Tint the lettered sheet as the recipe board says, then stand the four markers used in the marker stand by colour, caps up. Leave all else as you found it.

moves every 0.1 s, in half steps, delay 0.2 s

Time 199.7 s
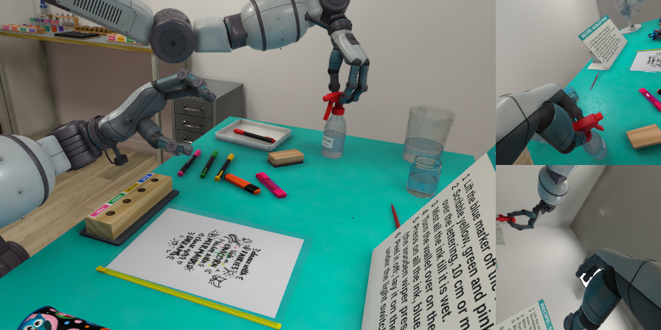C525 R480559420588505453530416546085t521505653i534610654m509610654e364577333 L568569509491600496443498582016t521461653i534425654m510425654e453536521

hold
Lt503474491i498512496m498513494
Lt501491498i499504499m499505498
Lt500501500i500499500m501500500
Lm501499500
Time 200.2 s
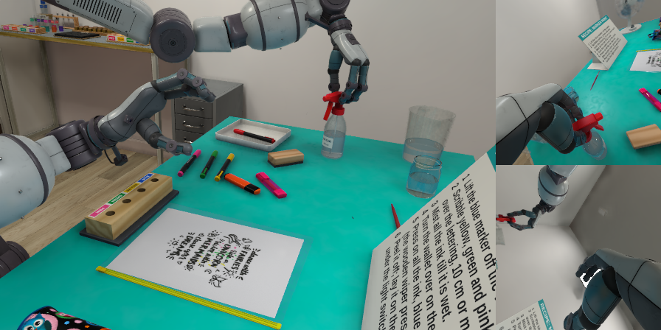C525 R480559420588505453530416546085t521505653i534610654m509610654e364577333 L568569509491600496443498582017t521462653i533424654m509424654e453536521

Li500499500
L500504500t500500499i500499500m500499500
Lt500502500i500497500m500497500
Lt500506500i500492500m499492500
Lt500510500i500490500m499489500
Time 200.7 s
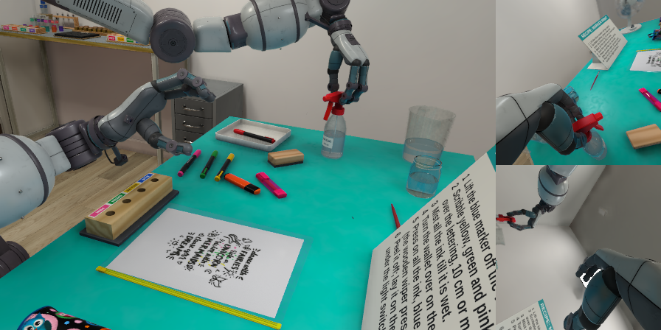C525 R480559420588505453530416546085t521505653i534610654m509610654e364577333 L568570509491600496443498582022t521464653i534422654m510422654e453536521

Lt500508500
Lt500504500
hold
hold
hold
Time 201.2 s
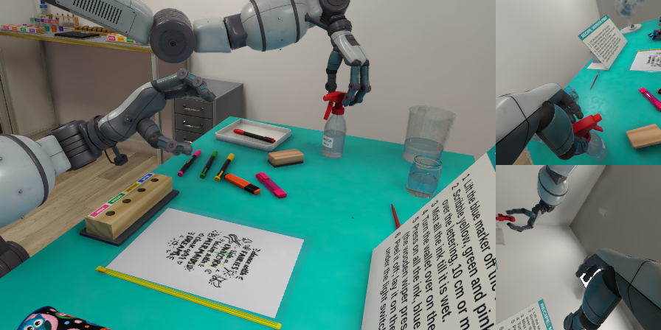C525 R480559420588505453530416546085t521505653i534610654m509610654e364577333 L568570509491600496443498582041t521473653i534412654m509411654e453536521

hold
Rt500498501i499503501m499494499
Rt500492501i495509501m498474489
Rt500486500i492515500m498450463 Lt500499500
Rt500485498i492515498m500454446
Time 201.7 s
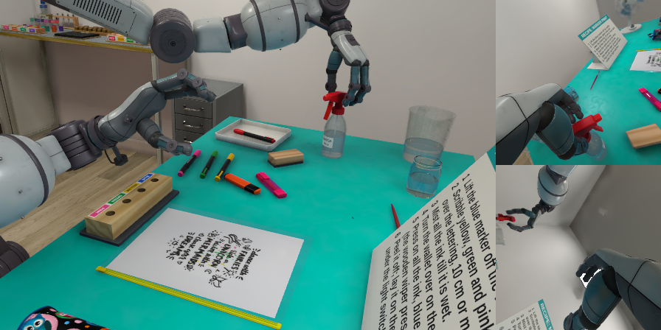C525 R480559420588505453530416546085t521502654i532615655m508600651e364577333 L568570509491600496443498582041t521473653i534412654m509411654e453536521

Rt500489498i492509498m501475454
Rm501493477
Rm501499492
hold
hold
